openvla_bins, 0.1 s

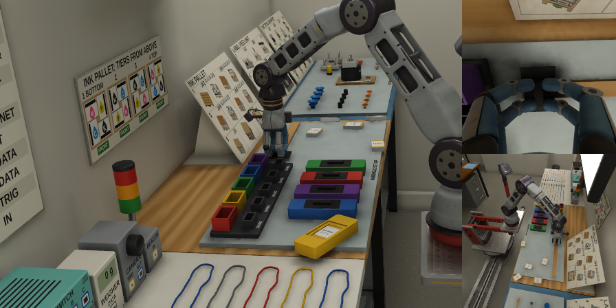R 139 4 2016, 10 94 33, 26 -35 90, 10, tips 18 -14 130, 18 12 130, -18 13 130, -18 -12 130. Base. Camera 1506, -11 -94 -33

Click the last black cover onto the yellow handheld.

127 123 126 128 128 128 0 128 128 128 128 128 128 128 128 128 128 128 128 128 128 128
